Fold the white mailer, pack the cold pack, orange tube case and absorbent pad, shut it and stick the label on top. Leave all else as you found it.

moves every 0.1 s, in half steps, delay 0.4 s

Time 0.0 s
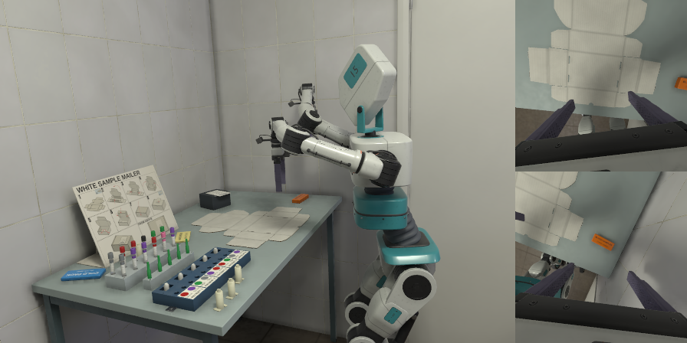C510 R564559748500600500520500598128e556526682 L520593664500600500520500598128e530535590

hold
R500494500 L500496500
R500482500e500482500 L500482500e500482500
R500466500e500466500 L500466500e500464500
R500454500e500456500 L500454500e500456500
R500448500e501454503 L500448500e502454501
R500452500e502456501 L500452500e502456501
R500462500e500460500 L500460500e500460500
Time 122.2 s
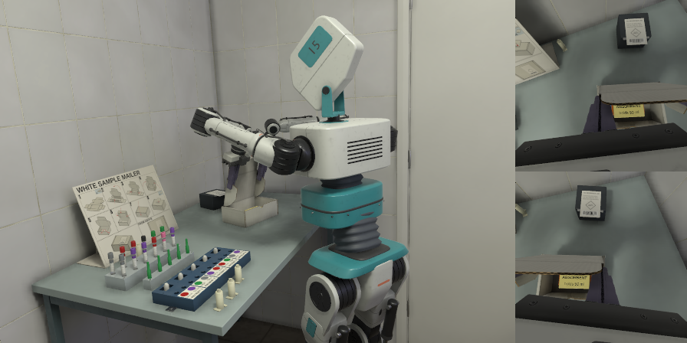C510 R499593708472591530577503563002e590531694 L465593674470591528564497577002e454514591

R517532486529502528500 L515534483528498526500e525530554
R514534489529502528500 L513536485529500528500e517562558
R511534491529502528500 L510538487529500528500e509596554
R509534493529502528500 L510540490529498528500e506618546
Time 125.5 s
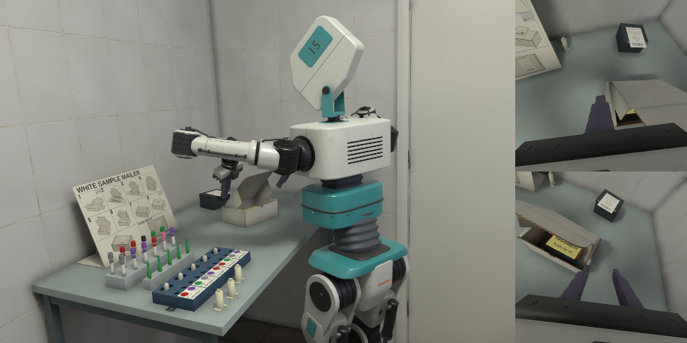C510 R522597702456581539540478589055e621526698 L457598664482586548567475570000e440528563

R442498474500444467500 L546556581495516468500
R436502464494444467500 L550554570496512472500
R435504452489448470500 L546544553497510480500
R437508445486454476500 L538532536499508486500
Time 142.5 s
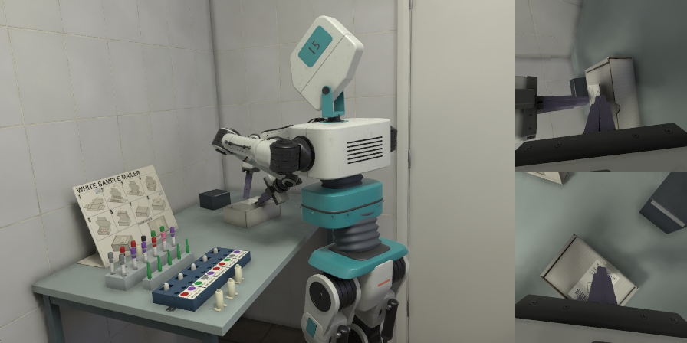C510 R480611695479598498525508597000e568535682 L497611682454552572537585462000e468534615

hold
hold
hold
hold
hold
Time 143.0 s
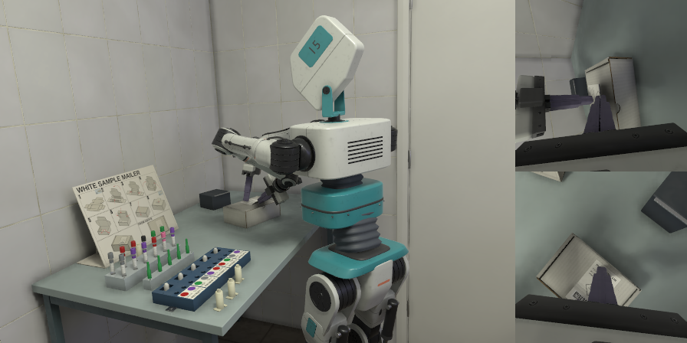C510 R480614695478598498525508597000e568537682 L497611682454553572537585462000e468534615

hold
hold
hold
hold
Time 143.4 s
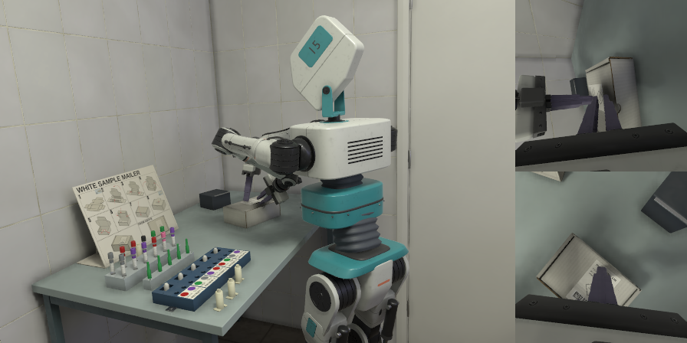C510 R480614695478598498525508597000e568537682 L497611682454552572537585462013e468534615

hold
L497502502
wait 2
L500502503
hold
L500502500
L505496493
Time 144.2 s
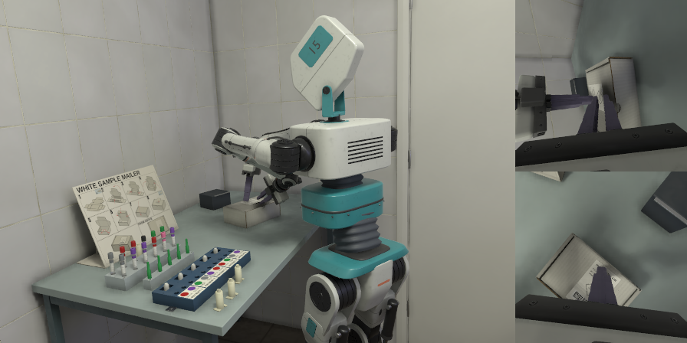C510 R480614695478598498525508597000e568537682 L497611682454552572537585462013e468534615

L513488487
L518482481
R501512502 L517480474500500500537e504486502
R504500499 L484478457e482476481
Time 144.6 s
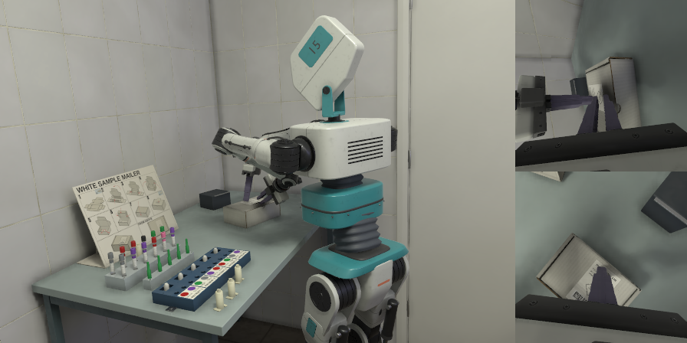C510 R480614695478598498525508597000e568537682 L497611682454552572537585462013e468534615

R509486493 L445478439e452470451
R524484476 L426478431e434468429
R538494460 L431480435e439470426
R531514471 L459488461e466482453
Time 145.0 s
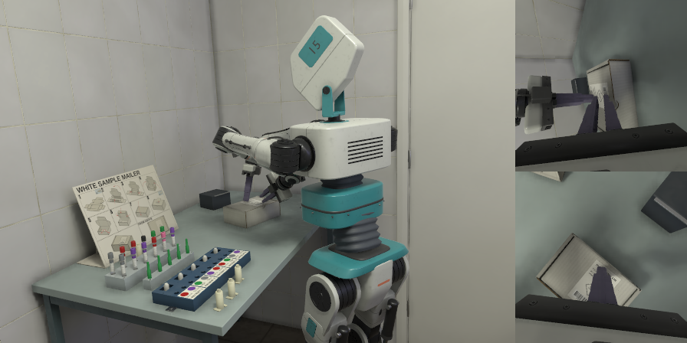C510 R480614695478598498525508597000e568537682 L500607678454552572537585462013e469532615

R514528489
R503524498 L498502501
R502512499
R505500496
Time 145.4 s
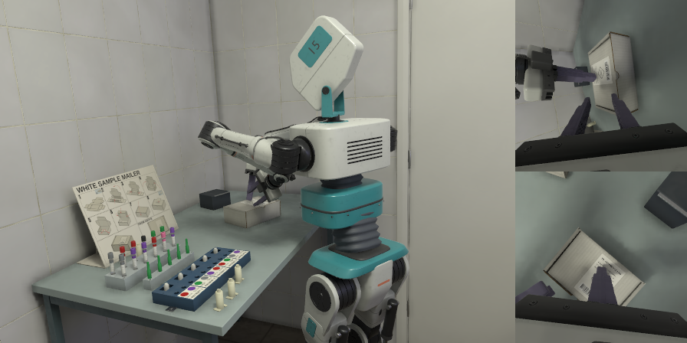C510 R484612692478598498525507597000e574533686 L488603665455552572537585462050e457525601

R510488490
R525484473e525472509
R538492460
R531514471
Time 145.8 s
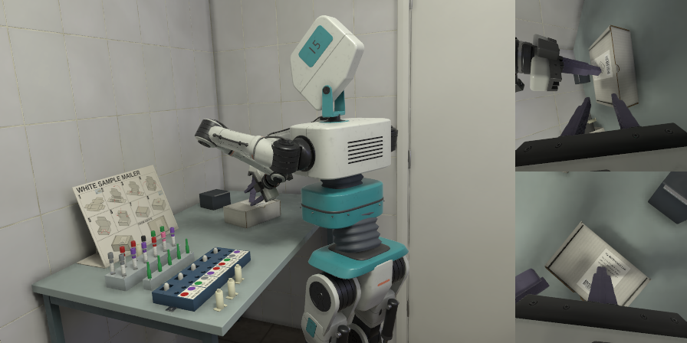C510 R487614689478597498525507597000e575533687 L485602662454552572537585462050e455524599

R511528489
R502524496
R502508499498500501540
R504468502497500500540
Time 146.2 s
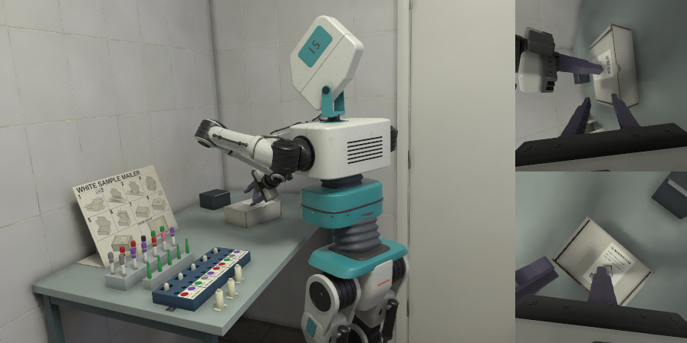C510 R492612683478598498525507597000e580529689 L485602662454552572537585462050e455524600

R513426510499500498540e518462501
R533412532500500500540e542454508
R555428551500500500527e561466516
R566442565e570478518
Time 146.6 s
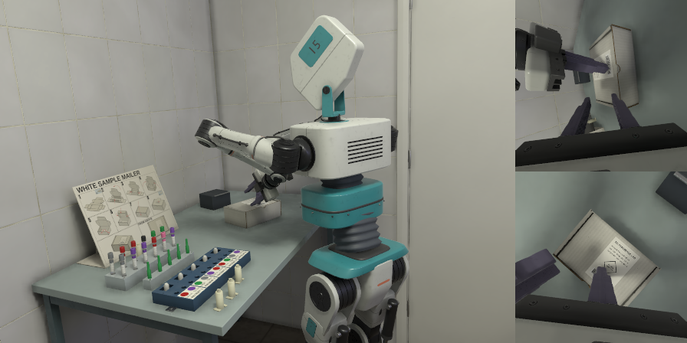C510 R494614682477597498525508597000e581530690 L485602662454552572537585462050e456524600

R565452563e565484515
R541472539
hold
hold
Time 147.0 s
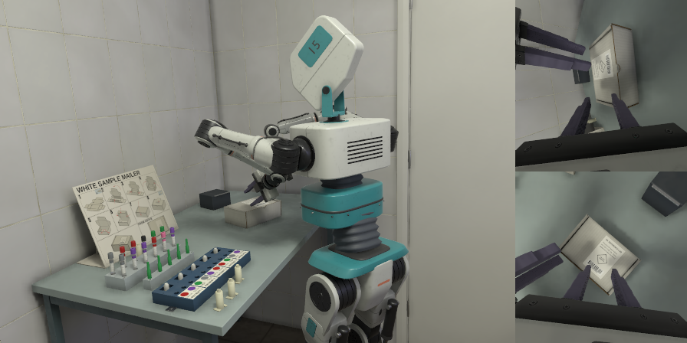C510 R501598689478597498525508596050e590522692 L485602662454552572537585462050e455525600

hold
R500500500
hold
hold
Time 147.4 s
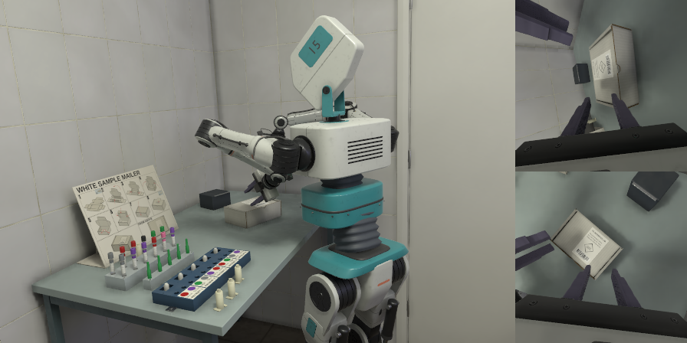C510 R510592698478597498525508596050e600520694 L485602662454552572537585462050e456524600

hold
L502498499
hold
L500500500
hold
L486494488493500495500
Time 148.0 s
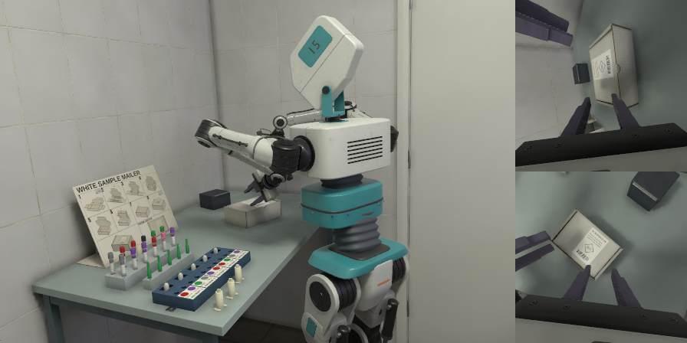C510 R510592698478598498525508596050e599519694 L485602662454552572537585462050e456524600

L460480468483500485500
L446468454476500479500e438462353
L445466449473500475500e448476340
L445468449473500475500e469482347
L445466452473500475500e481504362
